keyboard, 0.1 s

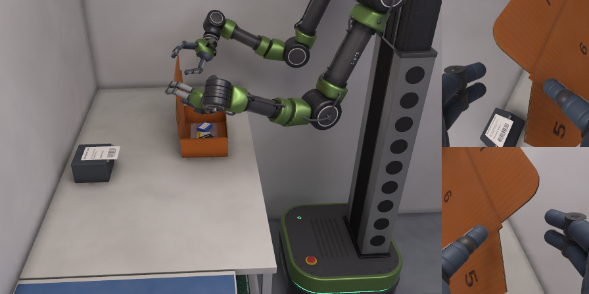R -152 646 1581, -69 16 -71, -54 -76 36, 58, tips 0 -38 145, 12 38 147, -12 38 146. L -145 646 1314, -73 16 67, 52 76 39, 59, tips 0 38 145, 12 -38 146, -12 -38 146. Base. Camera 892, -1 54 84, 100 2 0

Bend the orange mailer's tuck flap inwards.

R> d1 f1 s12 j2 x8 thumb 0 8 -1 index 0 -6 -2 middle 0 -6 -2 L> d1 w12 j2 x10 thumb 0 -5 0 index 0 1 0 middle 0 2 0
